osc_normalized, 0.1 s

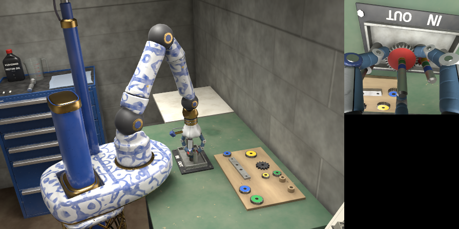R 365 51 59, 1 0 -100, 67 74 1, 47, tips 0 -31 146, 28 16 146, -27 16 146. Base. Camera -353 -1115 891, 43 80 -42, 86 -50 -7

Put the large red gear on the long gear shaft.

[-0.002, 0.000, -0.010, 0.000, 0.000, 0.000, 0.55, 0.000, -0.032, 0.013, 0.044, 0.026, 0.021, -0.043, 0.025, 0.022, 0.000, 0.000, 0.000]
